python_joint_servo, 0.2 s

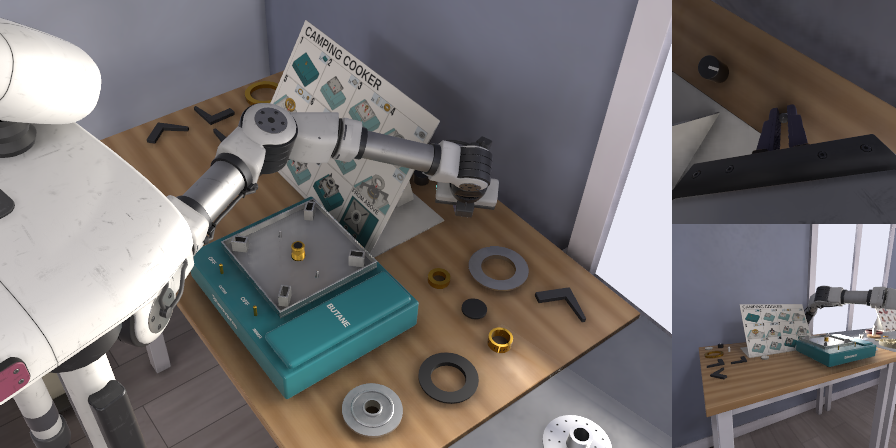R joints -22 94 109 70 111 70 91, 947 -51 22, 42 29 -86, 55 -83 -1, 11. Torso joints 600. Base. Camera -52 -668 1089, 51 50 -70, 69 -72 -1
arm.servo_j([-0.391, 1.638, 1.910, 1.219, 1.941, 1.228, 1.590])
arm.gripper.move(0.011)
torso.move(0.600)
base.move(0.000, 0.000, 0.000)

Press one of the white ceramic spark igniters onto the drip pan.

arm.servo_j([-0.393, 1.654, 1.900, 1.227, 1.929, 1.241, 1.595])
arm.gripper.move(0.000)
